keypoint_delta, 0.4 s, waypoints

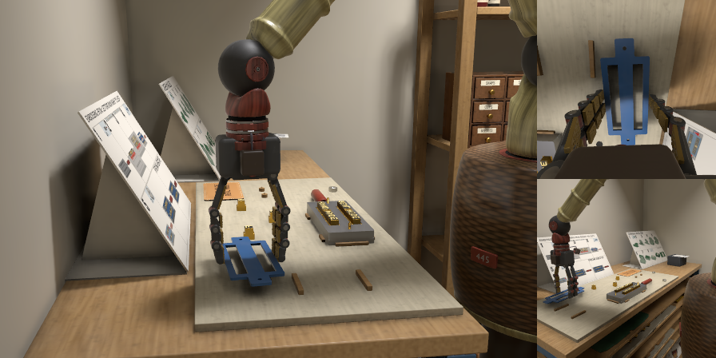R -33 308 858, 0 100 0, -98 0 -21, 79. Base. Camera 1197, 0 22 97, 100 1 0

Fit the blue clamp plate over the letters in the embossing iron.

R526462533491499498509499503 B500500500
